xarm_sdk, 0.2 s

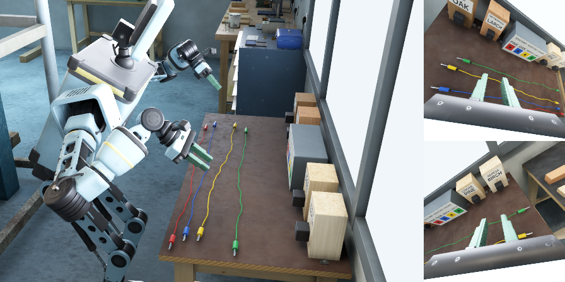R 469 -370 242, 78 5 -62, -13 -96 -24, 30. L 436 305 244, 70 -23 -68, -2 -96 29, 30. Base. Camera 598 -1494 879, -9 89 -45, 99 11 2
right.set_servo_cartesian([468.8, -369.7, 241.6, -159.0, -48.6, -23.6])
right.set_gripper_position(232)
left.set_servo_cartesian([435.9, 304.7, 243.6, 156.7, -42.0, 14.8])
left.set_gripper_position(232)
base.move(0.0, 0.0, 0.0)

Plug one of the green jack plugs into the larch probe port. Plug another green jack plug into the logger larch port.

right.set_servo_cartesian([490.5, -382.7, 218.9, -160.5, -47.3, -32.0])
left.set_servo_cartesian([456.7, 310.7, 223.7, 158.8, -42.2, 22.8])
